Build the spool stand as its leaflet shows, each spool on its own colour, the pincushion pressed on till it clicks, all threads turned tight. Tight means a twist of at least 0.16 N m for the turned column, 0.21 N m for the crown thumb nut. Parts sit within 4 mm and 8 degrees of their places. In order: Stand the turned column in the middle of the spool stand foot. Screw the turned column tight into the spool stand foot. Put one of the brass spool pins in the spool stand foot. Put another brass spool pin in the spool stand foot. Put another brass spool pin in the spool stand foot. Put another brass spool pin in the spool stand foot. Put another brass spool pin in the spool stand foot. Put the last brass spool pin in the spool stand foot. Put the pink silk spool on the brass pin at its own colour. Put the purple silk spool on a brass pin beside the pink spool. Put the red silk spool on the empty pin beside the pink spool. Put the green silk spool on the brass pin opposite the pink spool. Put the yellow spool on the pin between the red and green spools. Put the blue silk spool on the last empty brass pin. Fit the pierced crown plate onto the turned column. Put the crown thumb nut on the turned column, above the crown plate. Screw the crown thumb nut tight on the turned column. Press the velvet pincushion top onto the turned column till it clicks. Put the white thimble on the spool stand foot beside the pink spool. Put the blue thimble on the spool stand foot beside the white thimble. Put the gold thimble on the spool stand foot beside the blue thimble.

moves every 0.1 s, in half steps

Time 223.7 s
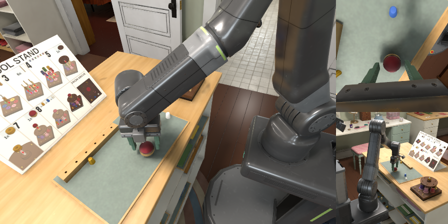C545 R477630339500600500600500500064e541510337

R498530500
hold
R496508498
hold
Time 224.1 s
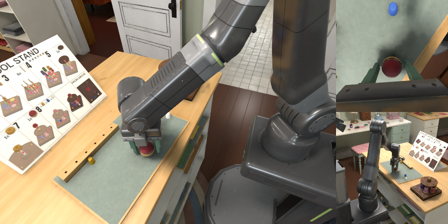C545 R477634339500600500600500500064e539511337

R496502500500500500472
R496502500
hold
hold
hold
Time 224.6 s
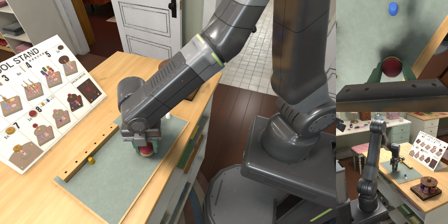C545 R477634339500600500600500500047e539511337

hold
R498494502500498500500
R499478510500494500500
R504466530500488500500
R510462559500480498500
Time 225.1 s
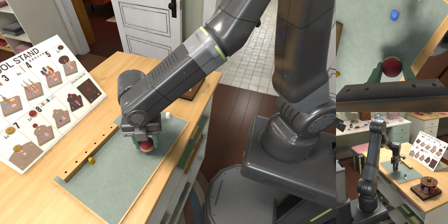C545 R478629343499600500600501505047e542509339

R517464579500476498500
R518468589500474500500
R520470591502474500500
R520470591502474498500
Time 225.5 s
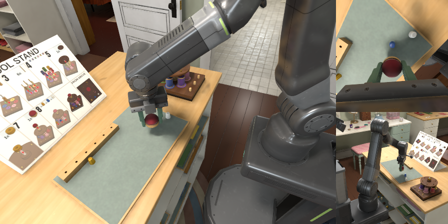C545 R482621362499600499597501524047e549505347

R520470591502474498500
R520470593502474500500
R518470593502474500500
R518470593500474498500
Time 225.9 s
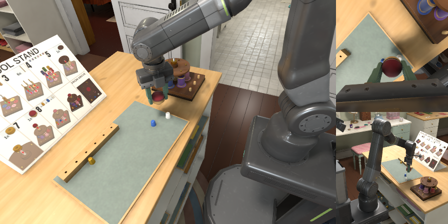C545 R487614382499600500590501543047e554503355

R518470591500474498500
R520470593502474500500
R520470593502474500500
R518470593502474500500
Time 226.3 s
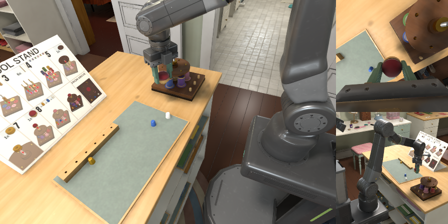C545 R492607403500600499580501560047e557503361

R518470591500474498500
R520470591500476498500
R518472591502476500500
R518472587502476500500
